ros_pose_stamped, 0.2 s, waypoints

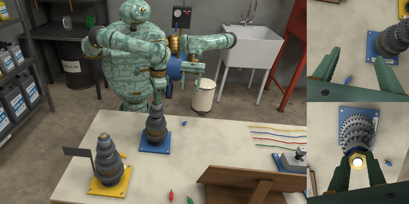R 556 45 1036, 0 0 -100, -100 -1 0, 26. L 498 214 1044, 59 -25 -77, -39 -92 0, 58. Base. Camera 1275 -118 1534, -81 16 -57, 19 98 1
right_pose: {position: {x: 0.5560, y: 0.0450, z: 1.0364}, orientation: {x: 0.711, y: -0.703, z: 0.001, w: 0.001}}
right_gripper: {position: 0.0261}
left_pose: {position: {x: 0.4976, y: 0.2141, z: 1.0440}, orientation: {x: 0.922, y: -0.190, z: 0.332, w: 0.066}}
left_gripper: {position: 0.0583}
base: {forward: 0.0000, left: 0.0000, turn_left: 0.000}

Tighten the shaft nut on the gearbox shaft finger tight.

right_pose: {position: {x: 0.5565, y: 0.0443, z: 1.0370}, orientation: {x: 0.703, y: -0.711, z: 0.006, w: -0.001}}
right_gripper: {position: 0.0000}
left_pose: {position: {x: 0.4975, y: 0.2139, z: 1.0443}, orientation: {x: 0.922, y: -0.190, z: 0.332, w: 0.066}}
base: {forward: 0.0000, left: -0.0001, turn_left: 0.000}
